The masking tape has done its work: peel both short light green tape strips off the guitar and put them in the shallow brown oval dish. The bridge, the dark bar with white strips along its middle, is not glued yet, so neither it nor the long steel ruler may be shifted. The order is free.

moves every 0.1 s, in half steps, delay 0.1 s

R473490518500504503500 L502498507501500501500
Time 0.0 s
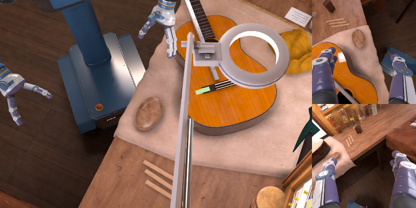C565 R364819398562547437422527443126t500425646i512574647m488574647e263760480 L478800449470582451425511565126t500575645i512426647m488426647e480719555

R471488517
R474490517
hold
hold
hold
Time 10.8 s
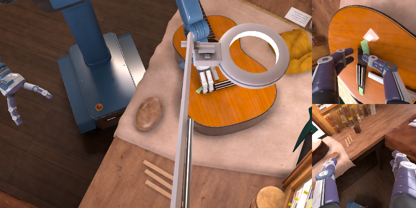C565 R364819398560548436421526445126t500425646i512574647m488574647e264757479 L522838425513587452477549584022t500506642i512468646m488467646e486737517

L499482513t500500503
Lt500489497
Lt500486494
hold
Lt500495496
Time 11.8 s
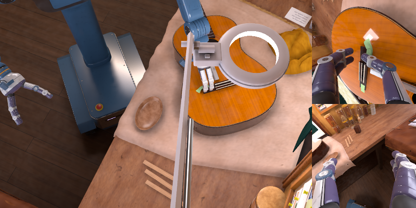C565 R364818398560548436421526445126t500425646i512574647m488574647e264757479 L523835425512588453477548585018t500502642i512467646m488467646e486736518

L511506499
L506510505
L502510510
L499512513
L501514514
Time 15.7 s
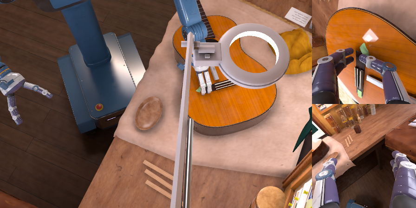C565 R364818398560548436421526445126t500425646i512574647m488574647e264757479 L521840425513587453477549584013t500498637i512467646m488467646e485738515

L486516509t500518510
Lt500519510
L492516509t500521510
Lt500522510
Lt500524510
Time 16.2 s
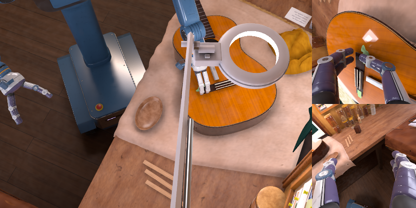C565 R364818399560548436421526445126t500425646i512574647m488574647e264757479 L519840425513587453477549584013t500498639i512467646m488467646e485737515

Lt500525510
Lt500526510
L496516510
L496508510
L498500511t500524510
L498494511t500521509
L496486513t500518508
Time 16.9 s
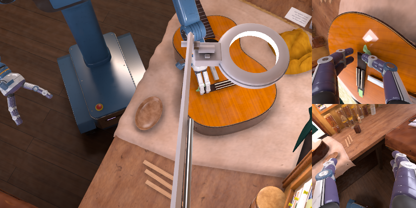C565 R364819398560548436421526445126t500425646i512574647m488574647e264757479 L519838424513588453477548585020t500504642i512467646m488467646e484737515

L496480513t500513507
L496476513t500504504
L499482510t500492498
L500492508t500487494
Lt500489494
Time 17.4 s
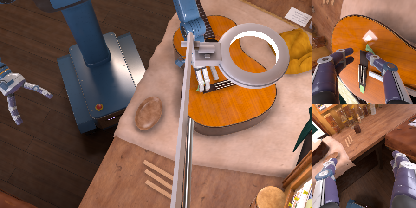C565 R364818398560548436421526445126t500425646i512574647m488574647e264757479 L519834425512588454477547585026t500511647i512467646m488467646e483734517

hold
L500498508503500500500t500514499i500497490m500497490
L497496506507504501500t500522494i500501484m500501484
L493494505511506502500t500528487i500502486m500502486
L490494502517510505500t500518487i500506492m500506492
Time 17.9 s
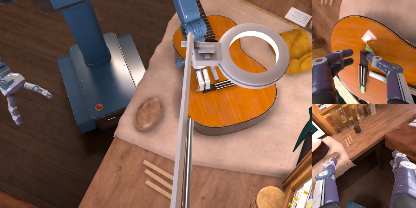C565 R364818398560548436421526445126t500425646i512574647m488574647e264757479 L518834425510590457479544587032t500519640i512469635m488469635e483735516

L489496501520514507500t500507492i500507498m500507498
L489500501523514507500t500500497
L492504503523514507500t500498499
L493508505522514506500t500500502
L494510503522514506500t500496500
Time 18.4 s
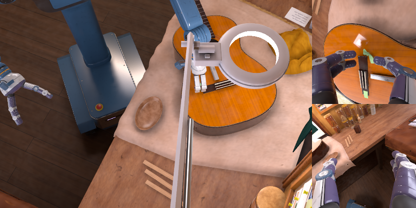C565 R364818398560548436421526445126t500425646i512574647m488574647e264757479 L516834424500597474488525596036t500529629i512476631m488476631e480739509

L496514504522514506500
L496518507520512507500
L493518510516508506500
L494514513512506505500
L494510516
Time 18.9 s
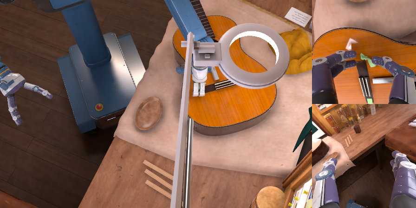C565 R364819398560548436421526445126t500425646i512574647m488574647e264757479 L515838423493599491498508600032t500525629i512476631m488476631e479749500

L492508517504500501500
hold
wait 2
L491512516
L491516516
L491518516
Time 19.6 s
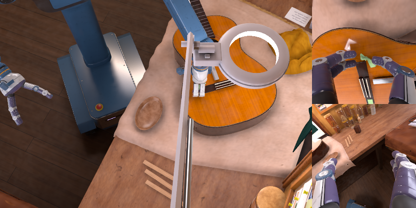C565 R364818398560548436421526445126t500425646i512574647m488574647e264757479 L515839424492599493499507600032t500525629i512476631m488476631e479751498

L491518516
L491516516
L492514515
L492514515
L491514516
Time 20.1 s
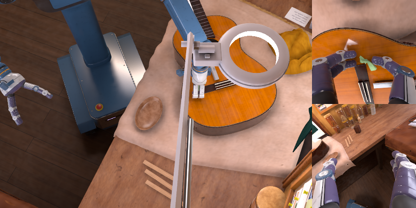C565 R364818398560548436421526445126t500425646i512574647m488574647e264757479 L514842423492599493499507600032t500525629i512476631m488476631e479753498

L492512517
R474492517500504503500 L492506515
L492504515
Lt500501502
R474490514 Lt500501501
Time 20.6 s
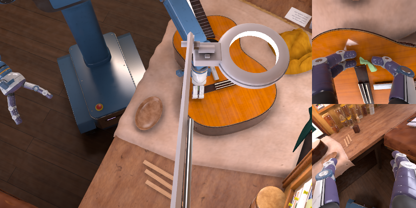C565 R364818398558549435419525446126t500425646i512574647m488574647e266754479 L514842423492599493499507600031t500525629i512476631m488476631e479753497

hold
hold
hold
Lt500498501i500503500m500503500
Lt500495500i500505500m500505500
L494506516500500500500i500505500m500505500
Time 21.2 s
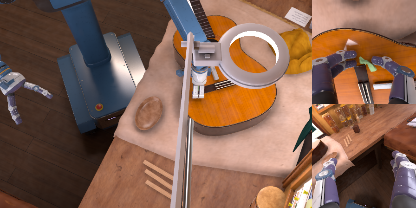C565 R364818398558549435419525446126t500425646i512574647m488574647e266754479 L514842424492599493499507600029t500524630i512478631m488478631e479753497

Lt500496500i500505500m500505500
L494506513i500505500m500505500
Lt500498500i500505500m500505500
Lt500497500i500505500m500505500
Lt500496500i500505500m500505500
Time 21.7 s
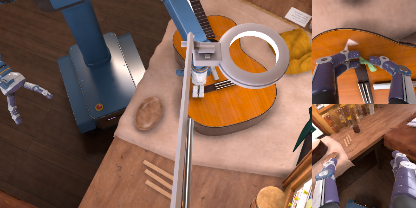C565 R364818398558549435419525446126t500425646i512574647m488574647e266754479 L514842423493599492499508600017t500519629i512485631m488485631e479752498

Lt500496500i500505500m500505500
Lt500496500i500505499m500506499
Lt500496500i500506499m500506499
L494506516t500496500i500505500m500506499
Lt500496500i500505500m500506499
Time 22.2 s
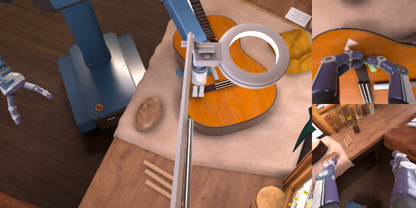C565 R364818398558549435419525446126t500425646i512574647m488574647e266754479 L514842423493599492499508600005t500513629i512492630m488490631e479752498

Lt500496500i500505500m500501499
Lt500496500i500505500
Lt500495500i500504500
L494506516
Lt500495500
